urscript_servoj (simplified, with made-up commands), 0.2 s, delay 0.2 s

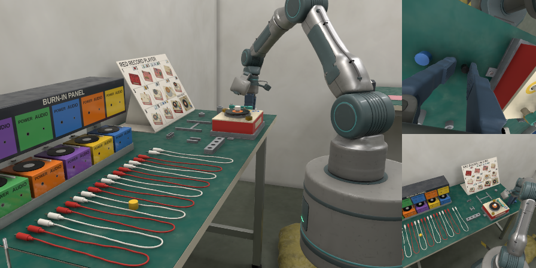R joints 52 37 89 8 63 -51, 406 -427 14, 1 19 -98, 9 98 19, 28. Torso joints 18. Base. Camera 205 1051 382, 26 -92 -29, -96 -27 -1
servoj([0.9058, 0.6394, 1.5558, 0.1455, 1.0935, -0.8931])
rq_move(177)
set_torso([0.018])
set_base([0.000, 0.000, 0.0000])

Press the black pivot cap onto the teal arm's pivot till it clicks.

servoj([0.9057, 0.6409, 1.5568, 0.1459, 1.0928, -0.8935])
rq_move(255)
